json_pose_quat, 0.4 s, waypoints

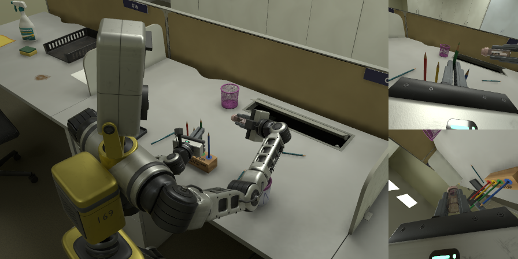R 589 91 203, 6 97 -25, -49 -19 -85, 21. L 463 177 168, 91 41 0, 41 -91 -1, 5. Base. Camera -295 -743 1053, 50 63 -59, 77 -64 -4
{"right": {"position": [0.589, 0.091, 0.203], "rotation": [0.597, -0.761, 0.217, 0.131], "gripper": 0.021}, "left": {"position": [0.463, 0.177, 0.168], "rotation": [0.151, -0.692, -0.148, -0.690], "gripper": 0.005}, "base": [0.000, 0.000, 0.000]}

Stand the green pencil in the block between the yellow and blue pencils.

{"right": {"gripper": 0.012}, "left": {"position": [0.463, 0.177, 0.164], "gripper": 0.000}}
